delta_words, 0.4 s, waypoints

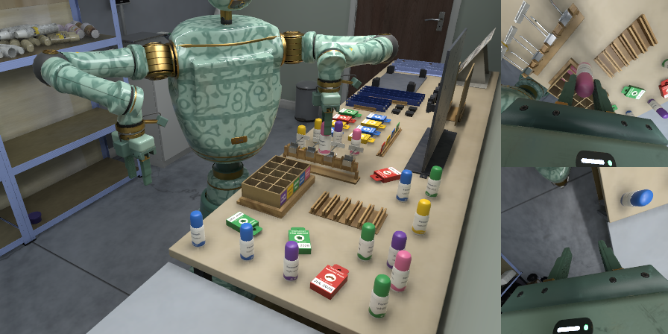R -297 510 898, 1 100 1, 79 0 -61, 51. L 223 477 1120, 1 100 0, 2 0 -100, 31. Base. Camera 697, -1 48 88, 100 2 0

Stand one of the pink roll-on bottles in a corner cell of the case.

R right 0 L left 66 down 1 away 37 ccw 12 close 5 B500500500
